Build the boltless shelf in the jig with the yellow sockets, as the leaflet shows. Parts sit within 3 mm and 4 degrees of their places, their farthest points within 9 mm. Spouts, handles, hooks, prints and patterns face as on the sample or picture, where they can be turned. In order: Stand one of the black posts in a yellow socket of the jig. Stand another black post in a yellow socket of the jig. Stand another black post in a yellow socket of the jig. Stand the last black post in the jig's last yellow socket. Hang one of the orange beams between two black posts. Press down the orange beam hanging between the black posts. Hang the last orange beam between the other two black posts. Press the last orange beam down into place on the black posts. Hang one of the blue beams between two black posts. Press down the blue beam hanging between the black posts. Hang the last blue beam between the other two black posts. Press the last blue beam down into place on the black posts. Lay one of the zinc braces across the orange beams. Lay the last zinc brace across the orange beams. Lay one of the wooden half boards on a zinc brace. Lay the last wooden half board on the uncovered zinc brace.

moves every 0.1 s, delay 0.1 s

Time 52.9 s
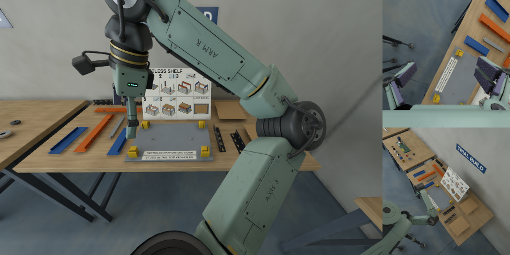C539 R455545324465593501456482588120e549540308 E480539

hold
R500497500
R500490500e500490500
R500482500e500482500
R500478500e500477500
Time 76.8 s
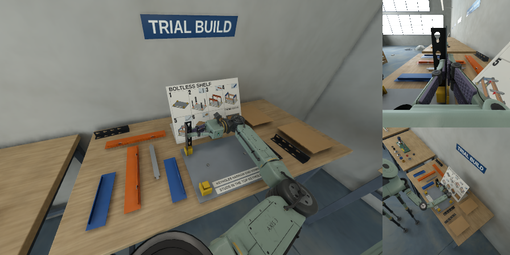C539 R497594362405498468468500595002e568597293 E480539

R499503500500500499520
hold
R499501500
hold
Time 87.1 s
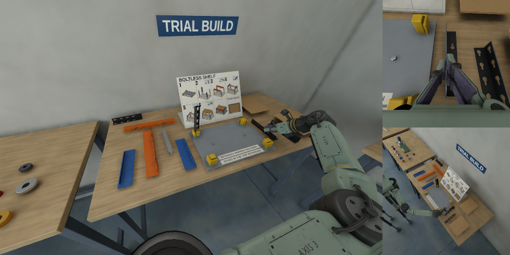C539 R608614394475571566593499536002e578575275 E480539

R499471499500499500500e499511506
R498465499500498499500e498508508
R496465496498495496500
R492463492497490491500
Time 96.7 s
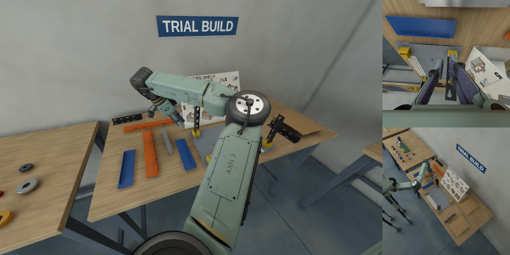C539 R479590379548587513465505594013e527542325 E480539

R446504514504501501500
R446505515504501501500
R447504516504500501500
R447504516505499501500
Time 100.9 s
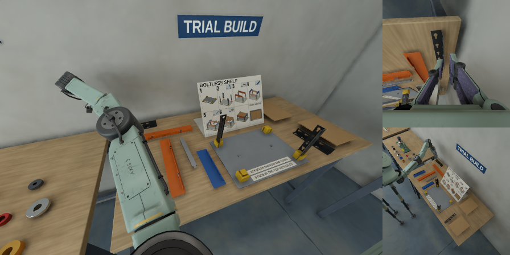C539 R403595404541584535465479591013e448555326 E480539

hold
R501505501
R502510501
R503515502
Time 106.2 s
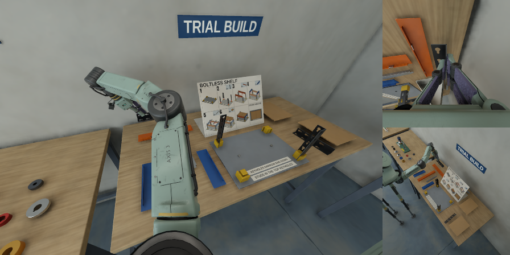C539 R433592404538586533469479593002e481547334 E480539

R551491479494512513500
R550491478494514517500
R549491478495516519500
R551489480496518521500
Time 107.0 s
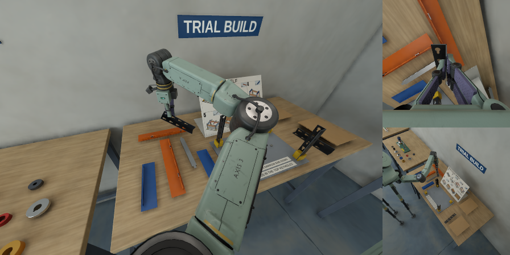C539 R474583389498598517521484596002e536546321 E480539

R552484502504519521500
R553484505505518519500
R553485508506517517500
R552485510507516516500
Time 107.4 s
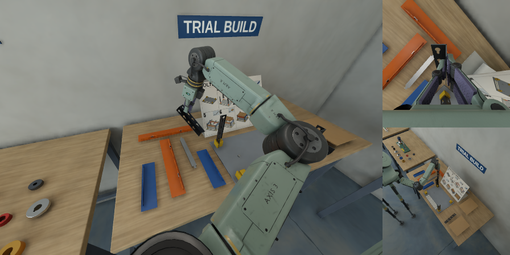C539 R496576390475593527549488586002e557554307 E480539

R553485511508516515500
R553485511508515513500
R552486511508514512500
R554487511508514511500
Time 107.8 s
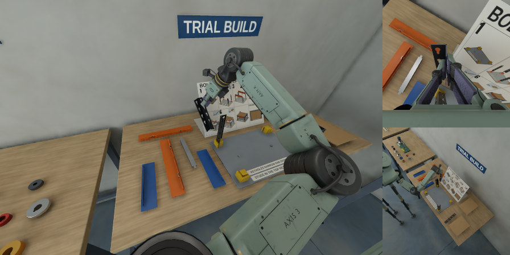C539 R520569395464581546571492570002e570563292 E480539

R553487511509513510500
R554487510509512509500
R553487509509512508500
R554487509509512508500
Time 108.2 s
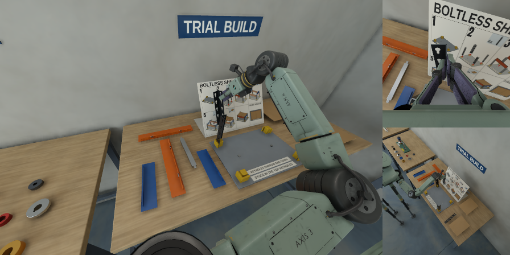C539 R543564399463569562583495555002e574569284 E480539

R553487508509511507500
R554489507508511507500
R555490505508510506500
R554492502507509505500
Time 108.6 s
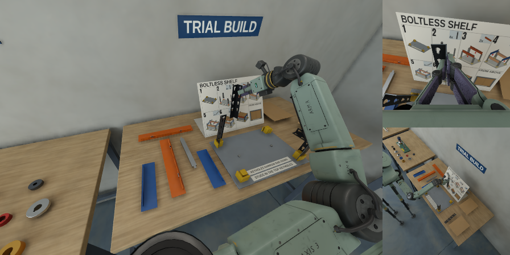C539 R563560401467559574591498542002e576572280 E480539

R554495499506507504500
R555498494505505502500
R555501491503504501500
R554504489502503501500
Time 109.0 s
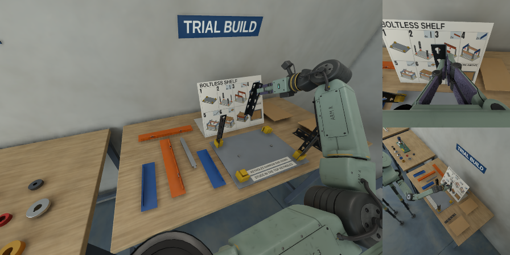C539 R588559399471551581594499534002e577574278 E480539

R551506488
R548509488
R541511489
R531514492500501500500
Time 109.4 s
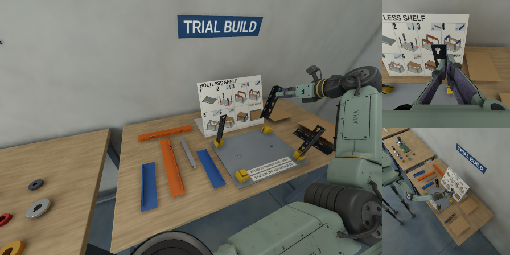C539 R608562394472550582594499533002e576572280 E480539

R520516495
R509514498
R503510499
hold
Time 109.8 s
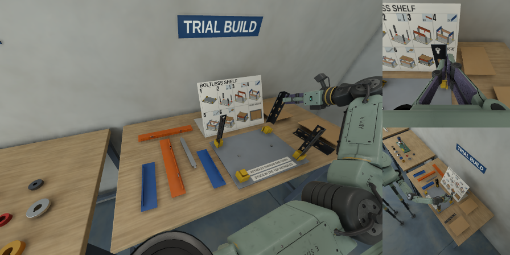C539 R613568393472550582595500532002e576573280 E480539

R500501500
hold
hold
R500504501
R501509502
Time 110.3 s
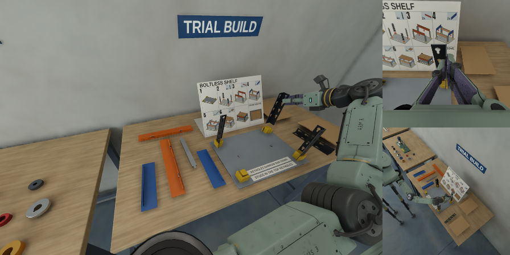C539 R614568393472550582595499532002e576574280 E480539

R501513503
R501514503501500500500
R501512501
R500508498
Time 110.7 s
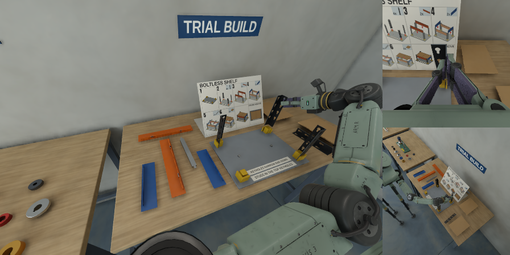C539 R614574394472550582595499532002e576578280 E480539

R499503496
R498501494
R498500495
R498500496
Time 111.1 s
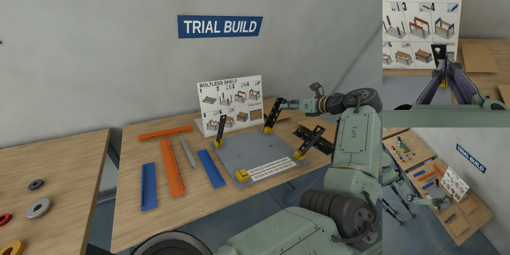C539 R614575393473550582595499532002e577579278 E480539

R499502498
R499504499
R500508501
R501511503
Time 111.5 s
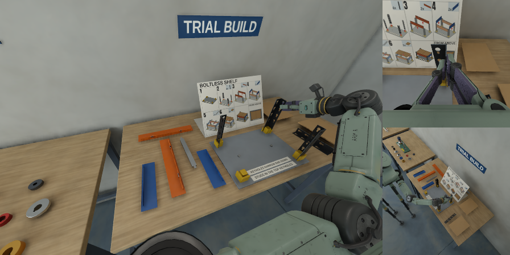C539 R613576392473549583595498532002e577581276 E480539

R502514503
R501515502
R500514501
R500511500
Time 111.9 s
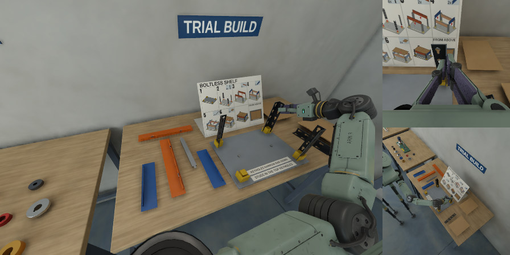C539 R614582393472549583595499532002e577584276 E480539

R500507500
hold
hold
R500504501499500500520
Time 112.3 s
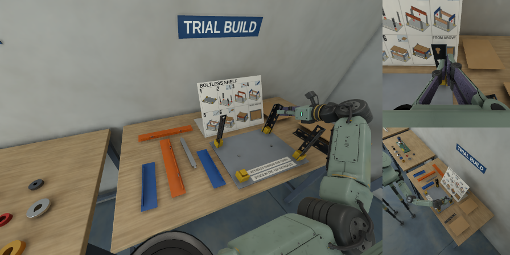C539 R614584393473549583595499532002e577586276 E480539

hold
hold
hold
hold
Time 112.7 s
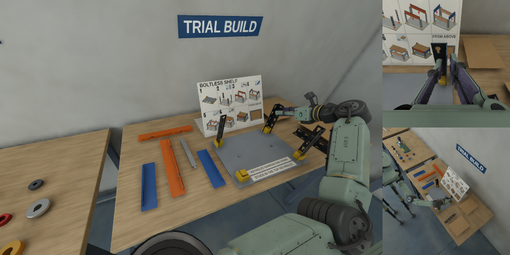C539 R613585393472549583595499532024e577586276 E480539

hold
hold
hold
R501496496
R503492492
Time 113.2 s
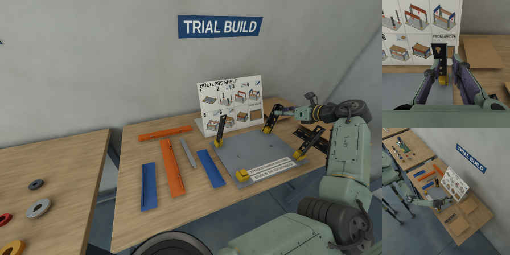C539 R613584393472549582595499532026e577586276 E480539

R505485487
R506480483
R506471482
R506463483
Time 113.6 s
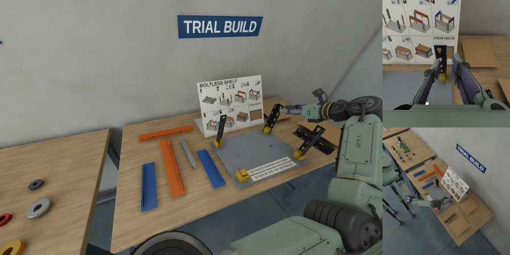C539 R616576386473549583595499532026e578582272 E480539

R503455489499499499500
R501452492498500499500
R498453493495500498500
R497461491491500496500
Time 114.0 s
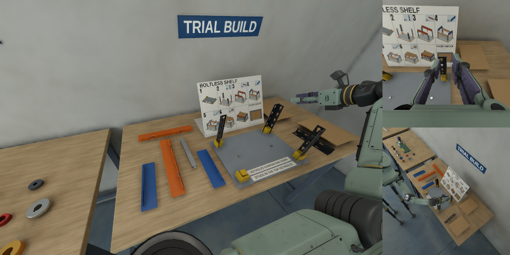C539 R617559382473551582595499532026e578571274 E480539

R494474487484500493500
R493488483478500490500
R492498480474500488500
R492503479472499488500
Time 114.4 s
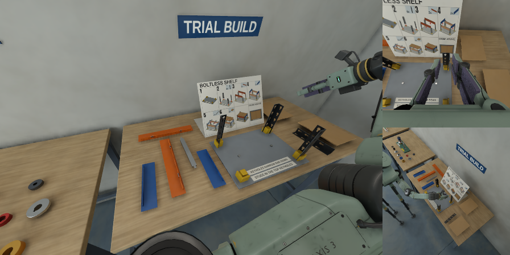C539 R614550376479572566594497533026e573553279 E480539

R492508481472499489500
R492509483474499489500
R494509488479500491500
R497507492486500494500
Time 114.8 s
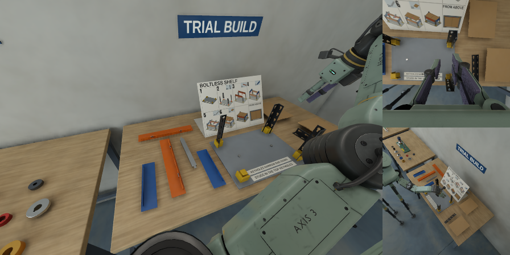C539 R611553368493595532593495535026e563540290 E480539

hold
R499502499
R500501499
hold
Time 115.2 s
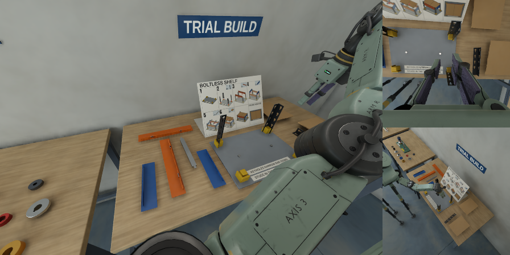C539 R610554367495596526593495536026e561539292 E480539

hold
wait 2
R500501501
hold
hold
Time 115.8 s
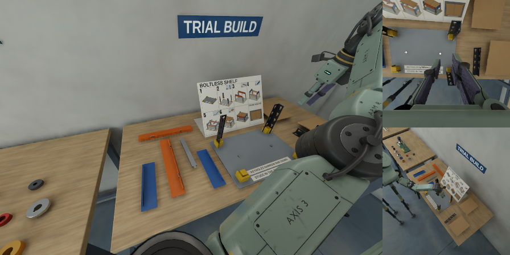C539 R610554367495596526593495536026e561539292 E480539

hold
hold
Re499502504
hold
Re500506506
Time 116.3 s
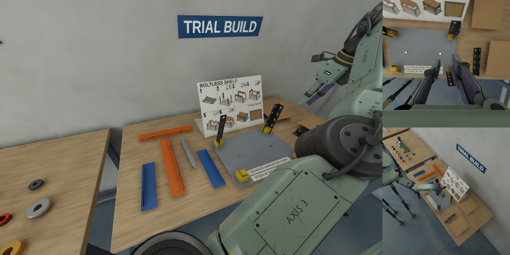C539 R610554367495596527593495536026e561540293 E480539

hold
Re501507506
hold
hold
